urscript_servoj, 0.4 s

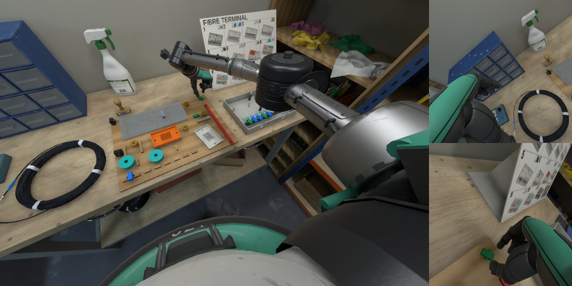R joints 84 10 -91 46 49 -85 96, 665 -141 953, -1 1 -100, 59 -81 -1, 13, tips 15 27 124, 15 66 125, 6 43 74, -10 40 66, -22 39 59. L joints 94 86 -42 117 89 -105 37, 362 379 1301, 0 -1 -100, -99 -16 0, 96, tips 15 12 123, 21 -106 124, 4 -106 125, -13 -107 122, -28 -104 102. Torso joints 320. Base. Head -18 52. Camera 95 -21 1365, 54 -19 -82, -30 -95 2
servoj([1.4686, 0.1662, -1.5833, 0.8067, 0.8467, -1.4750, 1.6692]) # right
rq_move(222) # right
set_thumb([0.015, 0.027, 0.124]) # right
set_index([0.015, 0.066, 0.125]) # right
set_middle([0.006, 0.043, 0.074]) # right
set_ring([-0.010, 0.040, 0.066]) # right
set_little([-0.022, 0.039, 0.059]) # right
servoj([1.6488, 1.5065, -0.7342, 2.0392, 1.5531, -1.8311, 0.6395]) # left
rq_move(0) # left
set_thumb([0.015, 0.012, 0.123]) # left
set_index([0.021, -0.106, 0.124]) # left
set_middle([0.004, -0.106, 0.125]) # left
set_ring([-0.013, -0.107, 0.122]) # left
set_little([-0.028, -0.104, 0.102]) # left
set_torso([0.320])
set_base([0.000, 0.000, 0.0000])
set_head([-0.3074, 0.9065])

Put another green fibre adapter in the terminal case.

servoj([1.4626, 0.1617, -1.5860, 0.7975, 0.8403, -1.4643, 1.6737]) # right
set_index([0.016, 0.067, 0.125]) # right
set_ring([-0.010, 0.041, 0.066]) # right
set_little([-0.021, 0.039, 0.059]) # right
servoj([1.6483, 1.5069, -0.7344, 2.0383, 1.5538, -1.8299, 0.6389]) # left
set_base([0.000, 0.000, -0.0003])
